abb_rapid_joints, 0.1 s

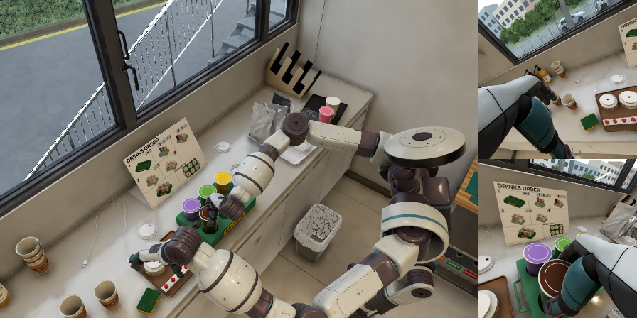R joints 116 3 -110 77 -116 95 -28, 827 105 161, 32 9 -94, 34 -94 3, 73, tips 21 10 153, 30 104 154, 6 103 154. L joints 98 54 -42 73 64 -87 8, 842 538 421, 0 0 -100, -100 0 0, 119, tips 22 14 152, 30 -130 154, 6 -130 154. Torso joints 502. Base. Camera 431 1090 1579, 18 -68 -71, -96 -27 1
T_ROB_R: MoveAbsJ [115.8,3.1,-109.8,77.1,-116.3,94.7,-28.0], vmax, fine, tool0;
T_ROB_R: g_MoveTo 73.1;
T_ROB_R: Set_thumb [21.4,10.3,153.1];
T_ROB_R: Set_index [29.7,104.0,154.2];
T_ROB_R: Set_middle [5.7,103.5,154.2];
T_ROB_L: MoveAbsJ [97.9,54.3,-42.2,72.6,63.8,-86.6,7.5], vmax, fine, tool0;
T_ROB_L: g_MoveTo 119.0;
T_ROB_L: Set_thumb [21.5,13.6,151.9];
T_ROB_L: Set_index [29.9,-129.6,153.6];
T_ROB_L: Set_middle [5.8,-130.1,154.5];
Set_torso [501.8];
Set_base [0.0,0.0,0.0];

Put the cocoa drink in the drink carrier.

T_ROB_R: MoveAbsJ [114.2,2.7,-110.7,76.7,-117.5,93.7,-27.0], vmax, fine, tool0;
T_ROB_R: g_MoveTo 58.6;
T_ROB_R: Set_thumb [22.7,27.3,152.2];
T_ROB_R: Set_index [29.1,92.6,153.4];
T_ROB_R: Set_middle [6.4,97.1,153.2];
T_ROB_L: MoveAbsJ [97.8,54.4,-42.2,72.9,63.9,-86.7,7.7], vmax, fine, tool0;
Set_base [0.0,-0.1,0.0];
